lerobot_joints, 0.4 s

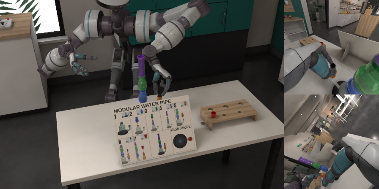R joints 67 45 -19 133 56 -50 105, 674 -65 1070, 14 98 -11, 98 -16 -14, 119, tips 21 -14 152, 30 130 154, 6 130 155. L joints -4 129 30 122 58 -72 159, 759 368 947, 53 -14 -84, -23 -97 2, 9, tips 22 -37 153, 24 -77 155, 9 -56 79. Torso joints 289. Base. Camera 2367 525 1979, -83 -14 -54, -14 99 -4
{"right_j1.pos": 67.2, "right_j2.pos": 44.8, "right_j3.pos": -18.8, "right_j4.pos": 133.3, "right_j5.pos": 56.1, "right_j6.pos": -50.4, "right_j7.pos": 105.2, "right_grip.pos": 100, "right_thumb_x.pos": 21.4, "right_thumb_y.pos": -13.6, "right_thumb_z.pos": 151.9, "right_index_x.pos": 29.9, "right_index_y.pos": 129.6, "right_index_z.pos": 153.6, "right_middle_x.pos": 5.8, "right_middle_y.pos": 130.3, "right_middle_z.pos": 154.5, "left_j1.pos": -3.8, "left_j2.pos": 128.6, "left_j3.pos": 30.4, "left_j4.pos": 122.1, "left_j5.pos": 58.1, "left_j6.pos": -72.3, "left_j7.pos": 159.4, "left_grip.pos": 8, "left_thumb_x.pos": 21.6, "left_thumb_y.pos": -36.8, "left_thumb_z.pos": 152.8, "left_index_x.pos": 23.6, "left_index_y.pos": -77.5, "left_index_z.pos": 154.7, "left_middle_x.pos": 9.0, "left_middle_y.pos": -55.7, "left_middle_z.pos": 78.8, "t1.pos": 289.2, "forward.pos": 0.0, "left.pos": 0.0, "turn_left.pos": 0.0}

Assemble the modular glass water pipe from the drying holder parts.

{"right_j1.pos": 67.3, "right_j2.pos": 44.8, "right_j3.pos": -18.8, "right_j4.pos": 133.3, "right_j5.pos": 56.1, "right_j6.pos": -50.4, "right_j7.pos": 105.2, "right_grip.pos": 100, "right_thumb_x.pos": 21.2, "right_thumb_y.pos": -13.5, "right_thumb_z.pos": 151.9, "right_index_x.pos": 30.0, "right_index_y.pos": 129.5, "right_index_z.pos": 153.6, "right_middle_x.pos": 5.7, "right_middle_y.pos": 130.2, "right_middle_z.pos": 154.5, "left_j1.pos": -3.8, "left_j2.pos": 128.6, "left_j3.pos": 30.5, "left_j4.pos": 122.1, "left_j5.pos": 58.1, "left_j6.pos": -72.3, "left_j7.pos": 159.4, "left_grip.pos": 20, "left_thumb_x.pos": 21.6, "left_thumb_y.pos": -25.5, "left_thumb_z.pos": 152.9, "left_index_x.pos": 22.0, "left_index_y.pos": -89.4, "left_index_z.pos": 154.7, "left_middle_x.pos": 9.0, "left_middle_y.pos": -55.2, "left_middle_z.pos": 84.3, "t1.pos": 289.2, "forward.pos": 0.2, "left.pos": 0.0, "turn_left.pos": 0.0}
